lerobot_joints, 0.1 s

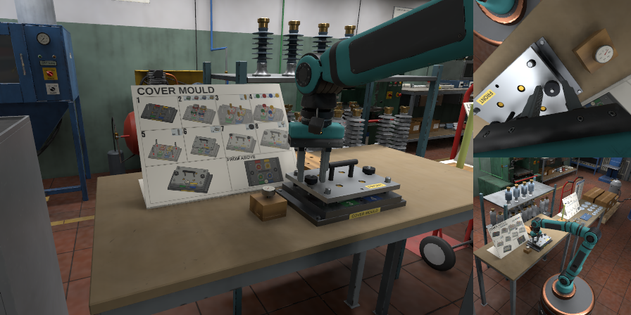R joints 13 -17 122 0 74 28, 466 -92 75, 0 0 -100, 65 76 0, 38. Base. Camera 81 434 315, 75 -60 -30, -62 -78 1
{"j1.pos": 12.7, "j2.pos": -16.6, "j3.pos": 122.1, "j4.pos": -0.1, "j5.pos": 74.5, "j6.pos": 27.8, "grip.pos": 35, "forward.pos": 0.0, "left.pos": 0.0, "turn_left.pos": 0.0}

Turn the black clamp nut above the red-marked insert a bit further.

{"j1.pos": 12.7, "j2.pos": -16.5, "j3.pos": 122.1, "j4.pos": -0.1, "j5.pos": 74.5, "j6.pos": 27.8, "grip.pos": 18, "forward.pos": 0.0, "left.pos": -0.1, "turn_left.pos": 0.0}
